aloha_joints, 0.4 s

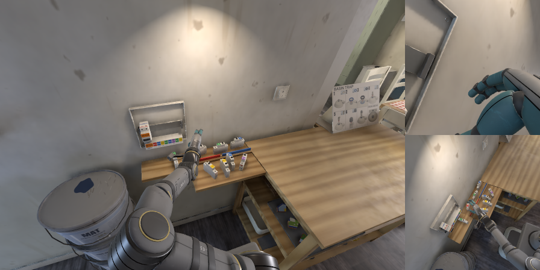R joints -73 55 -72 120 51 -29 36, 601 -3 1031, 81 -13 -58, 41 -58 70, 58, tips 13 4 105, 18 75 106, 4 75 105. Torso joints 542. Base. Head -17 38. Camera 22 134 1526, 75 -23 -62, -29 -96 0
[-1.272, 0.954, -1.248, 2.088, 0.891, -0.509, 0.627, 0.72, 0.013, 0.004, 0.105, 0.018, 0.075, 0.106, 0.004, 0.075, 0.105, 0.542, 0.000, 0.000, 0.000, -0.297, 0.672]

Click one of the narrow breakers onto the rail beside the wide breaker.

[-1.122, 1.021, -1.316, 1.897, 1.040, -0.017, 0.588, 0.73, 0.013, 0.004, 0.105, 0.018, 0.075, 0.106, 0.004, 0.075, 0.105, 0.542, 0.000, 0.000, 0.000, -0.294, 0.671]
